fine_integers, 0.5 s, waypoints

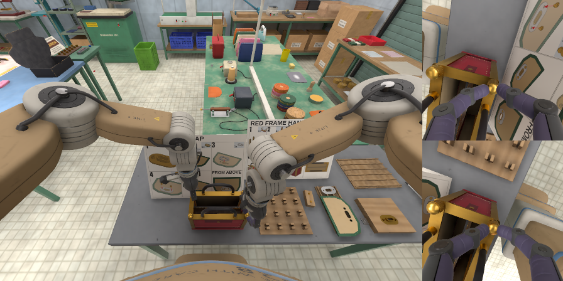R 270 -122 163, 0 0 -100, -95 -32 0, 9, tips 0 -12 145, 0 13 145. L 351 70 163, -1 0 -100, 95 31 -1, 8, tips 0 13 144, 0 -12 145. Base. Head 0 48. Camera 95 0 730, 67 0 -74, 0 -100 0
26987,-12168,16306,-25532,18264,-58,877,0,-1230,14478,0,1307,14515,35132,6973,16311,-18405,-25405,104,849,0,1309,14424,0,-1199,14482,0,0,0,-9,8366

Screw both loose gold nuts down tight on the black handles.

26889,-12229,16185,-11582,29191,-73,0,0,1023,13236,0,-1981,12553,35170,6938,16219,-29120,-11572,63,0,0,-855,13251,0,1988,12634,3,-13,0,-2,8366
